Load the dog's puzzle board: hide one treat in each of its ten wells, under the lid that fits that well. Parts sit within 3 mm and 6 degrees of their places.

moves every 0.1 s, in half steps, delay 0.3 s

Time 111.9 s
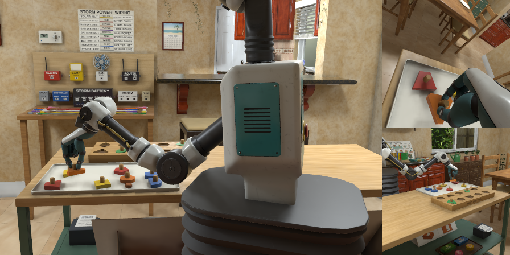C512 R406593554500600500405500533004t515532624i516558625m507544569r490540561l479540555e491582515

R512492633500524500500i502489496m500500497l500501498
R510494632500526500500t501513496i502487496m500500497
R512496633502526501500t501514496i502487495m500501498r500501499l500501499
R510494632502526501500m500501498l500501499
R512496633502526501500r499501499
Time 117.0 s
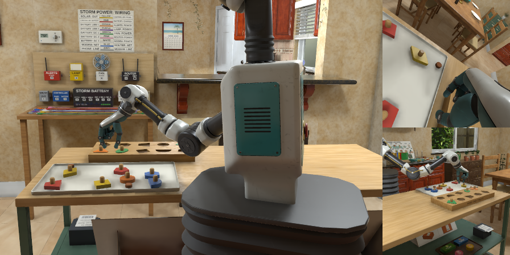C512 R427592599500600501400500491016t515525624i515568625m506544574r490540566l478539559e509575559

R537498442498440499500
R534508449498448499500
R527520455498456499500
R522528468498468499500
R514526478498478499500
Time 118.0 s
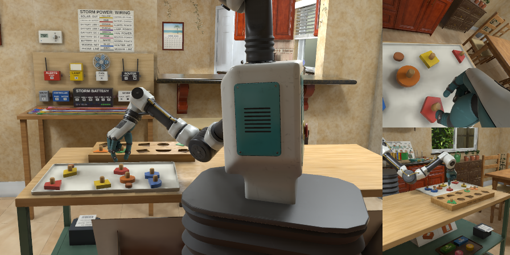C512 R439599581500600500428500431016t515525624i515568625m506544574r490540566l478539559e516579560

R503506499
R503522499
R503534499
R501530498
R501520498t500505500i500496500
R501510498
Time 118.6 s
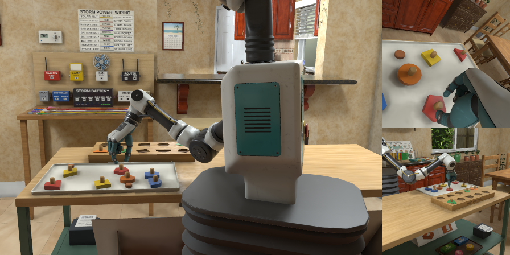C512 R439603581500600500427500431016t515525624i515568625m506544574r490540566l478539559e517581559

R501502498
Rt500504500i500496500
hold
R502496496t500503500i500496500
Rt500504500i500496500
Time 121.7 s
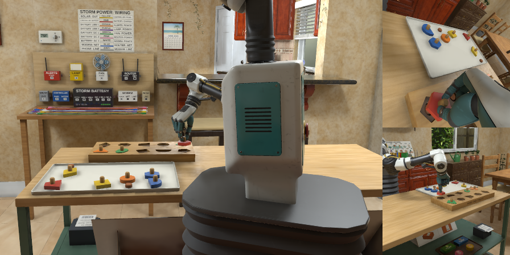C512 R497591630500600500428500430004t515534624i516560625m506545562r490542556l478541551e559550586

R502532496500498500500
R502522496
R502512496
R502506496
R502506496
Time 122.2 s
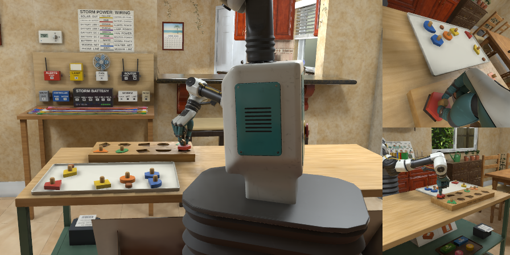C512 R497597630500600500429500429004t515534624i516560625m506545562r490542556l478541551e557552586

R502508494
R502510494
R502512496
R502512496
hold
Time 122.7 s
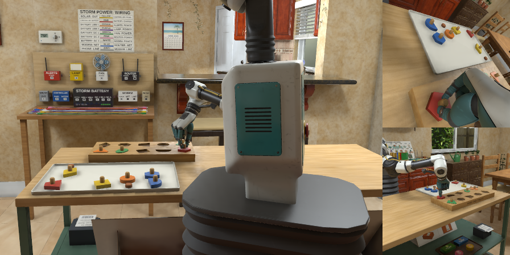C512 R497599630500600500429500429004t515533624i516559625m506545562r490542556l478541551e557553585

R502500496
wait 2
R502498496t501507498i501494498
R502496496t499500500i500499500
Rt500498500i500502500
R502494496t500496500i500504500
R502486496t500493500i499507500m500500502r500499502l500499501
R500472494i499507500m500497504r501497503l501498505
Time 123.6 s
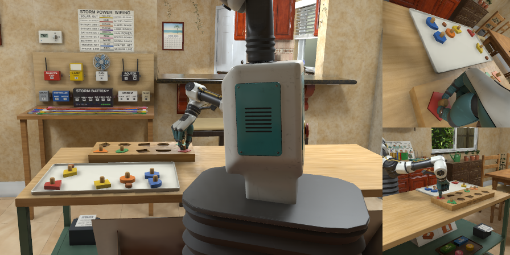C512 R497601630500600500429500429006t515532624i516561625m506545562r490542556l478541551e557554585

R496456488500498500500m500499505r500499506l500499504
R492450477500494500500m500499508
R481462457500488500500r500499503l500500502
R469482435500482500500m500500505r500500502
R455496410500478500500r500500502
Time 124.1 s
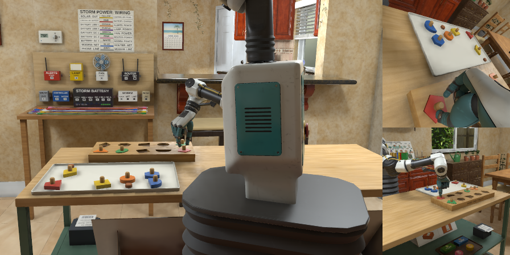C512 R496594629500600500430500428016t515525624i515569625m507543568r490540561l478540555e558552586

R447496393499474502500m500500502r500500502l501500502
R447496382499476502500r500500502
R453496380499482502500r500500502
R460496379500490500500l500500502
R465496377
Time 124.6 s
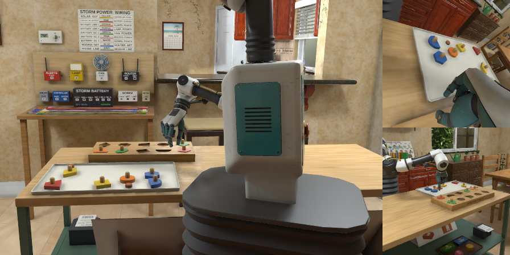C512 R485592608500600500444500417016t515525624i515569625m507543574r490540565l479540558e559555585

R470496375500506500500
R475496374499514502500
R482498371497522501500
R488500374497526501500
R491510388500526500500
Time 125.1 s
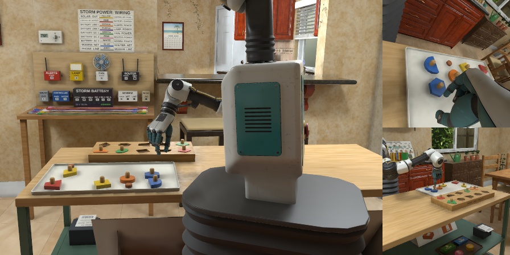C512 R476592579500600501445501417016t515525624i515569625m507543574r490540566l478539560e562559583

R492520406499524502500
R494528430499520502500
R496526453499514502500
R497516475
R498506488500502500500
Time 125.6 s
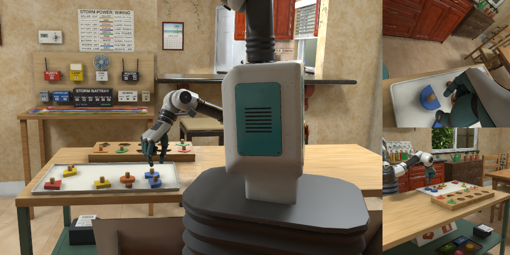C512 R474596554500600500429500429016t515525624i515569625m507543574r490540566l478540560e565569577

hold
hold
hold
hold
hold
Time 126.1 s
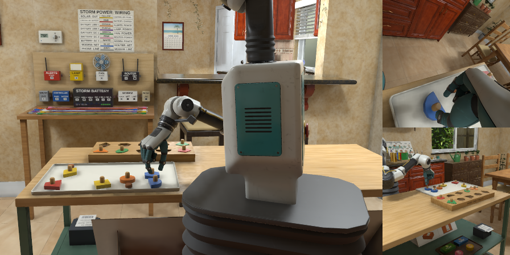C512 R474599551500600500427500431016t515525624i515569625m507543574r490540566l478540560e565575573

R499498497
hold
hold
R499498497
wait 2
R501516498
R501532498
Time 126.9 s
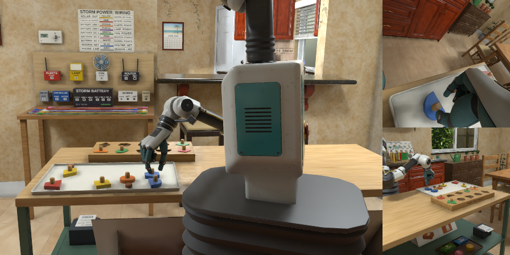C512 R473599551500600500427500431016t515525624i515569625m507543574r490540566l478540560e565575573

R501536498
R501526498t500505500i500496500
R501516498
Rt500505500i500496500
R499500497t500504500i500495500
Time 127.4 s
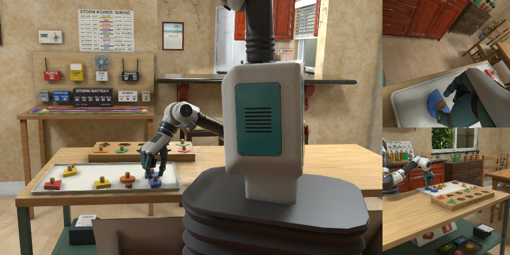C512 R474605551500600500427500431015t515526624i515568625m507543574r490540566l478540560e565580569

Rt500504500
Rt500504500i501495500
Rt500504500i501495500
Rt500501500i500499500
R499490497t501506498i501494498m500500499r500500499l501500499
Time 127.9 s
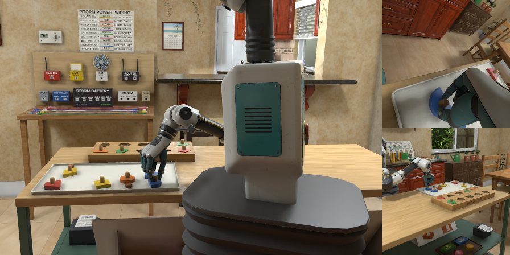C512 R474606551500600500427500431005t515533624i515562625m507543574r490540566l478540560e565581568

R501480498t501511496i501489496m500500497r500500497l500500497
R497460503500502500500t501514495i502486495l501500497
R494440510500508500500m500500497r500500497
R485428524500518500500t501514496m500500497r500500497l501501498
R475428544500530500500m500500497l500500498
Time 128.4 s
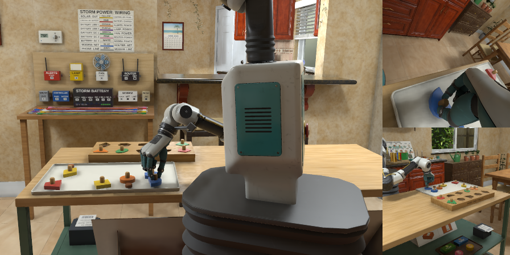C512 R474603551500600500427500432003t515534624i516560625m507543572r490540564l479540557e565578571

R464442565500544500500m500500497r500500497l500500498
R458464584500556500500m500500497r500500497l500500498
R457484597500564500500
R462494601500566500500i502486495m500500497r500501498l500501498
R471496601502566501500
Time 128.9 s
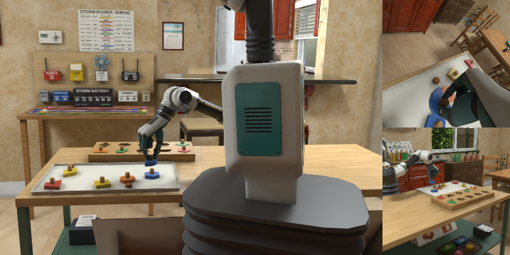C512 R467589564500600500411500455002t515535624i516560625m507544567r490540560l479540554e563567579

R480496600502566501500
R491498598503568499500m500501498r500501499l500501499
R502498598503568499500
R515500599503568499500
R527498600502566501500r499501499l500500499
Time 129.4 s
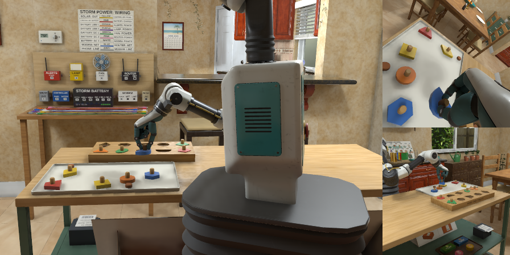C512 R461588589500600499400500509003t515535624i516560625m507544564r490541557l478541552e558571577

R538498601502566501500
R545498599503566499500
R546500591503562499500
R543506579501556498500
R536508563501544498500
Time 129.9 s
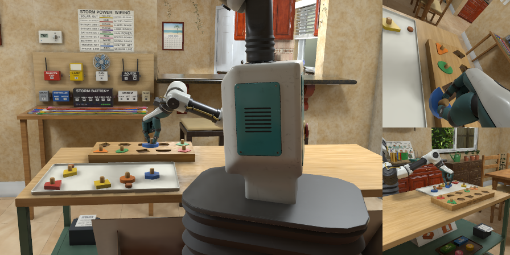C512 R467588614499600500420500560003t515535624i516560625m507545563r490542556l478542551e561567579

R526510541500530500500
R517508522502516501500
R508504508503508499500
hold
hold
